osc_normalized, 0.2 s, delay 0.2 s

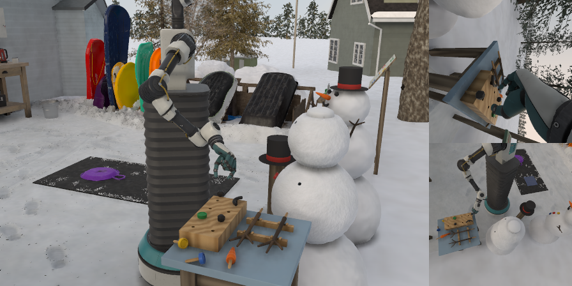R 150 -614 854, -33 -62 -71, 88 -47 0, 26, tips 15 18 124, 15 75 125, 6 43 74, -10 40 66, -21 39 59. Base. Camera -36 -2144 1451, 9 95 -28, 100 -10 0

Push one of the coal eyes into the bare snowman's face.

[-0.021, -0.054, -0.153, 0.000, 0.000, 0.000, 0.45, 0.000, 0.000, 0.000, 0.000, 0.000, 0.000, 0.000, 0.000, 0.000, 0.000, 0.000, 0.000, 0.000, 0.000, 0.000, 0.000, 0.000, 0.000]
